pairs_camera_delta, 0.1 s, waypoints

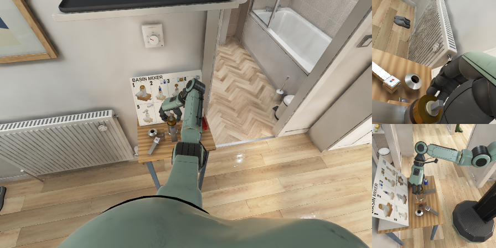R -80 -29 980, 0 60 80, -97 -18 14, 45, tips 20 23 149, 31 88 150, 8 87 150, -13 51 68. Camera 1758, 0 -60 -80

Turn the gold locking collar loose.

position x=+0 y=+1 z=-1 rotation rx=-0.2 ry=+14.3 rz=+18.9 grip=+6 thumb thumb_x=+0 thumb_y=-4 thumb_z=+0 index index_x=+0 index_y=+5 index_z=+0 middle middle_x=+0 middle_y=+4 middle_z=+0 ring ring_x=+0 ring_y=-1 ring_z=+1
